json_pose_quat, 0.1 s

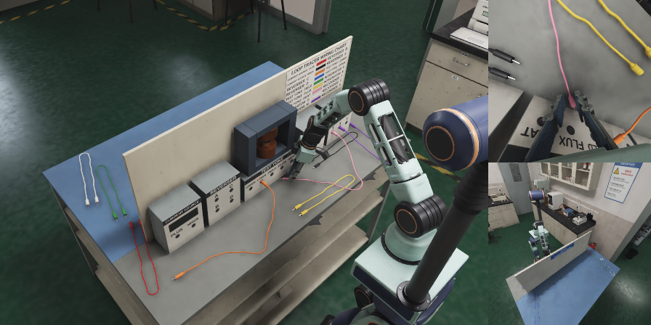R 573 -84 849, 19 19 -96, -71 70 0, 24. Base. Camera -190 854 2096, 53 -47 -70, -66 -75 0
{"arm": {"position": [0.573, -0.084, 0.849], "rotation": [0.122, -0.383, 0.914, 0.050], "gripper": 0.024}, "base": [0.000, 0.000, 0.000]}

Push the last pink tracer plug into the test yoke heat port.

{"arm": {"position": [0.579, -0.077, 0.844], "rotation": [0.123, -0.382, 0.914, 0.049]}}
